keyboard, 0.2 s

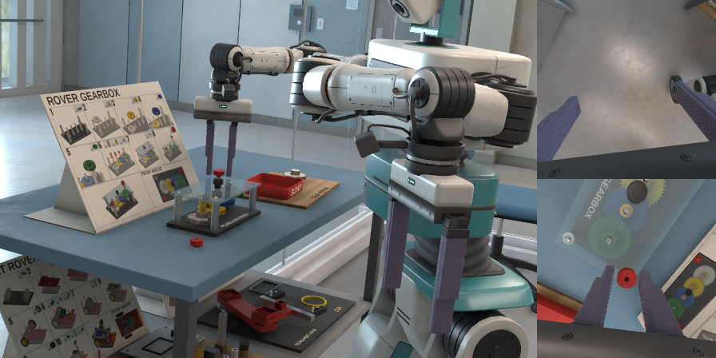R -83 408 1757, 0 100 0, -100 0 0, 34. L 211 358 911, 0 100 0, -26 0 96, 128. Base. Camera 1351, 2 23 97, 100 -8 0

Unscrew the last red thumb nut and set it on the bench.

R> e10 x34
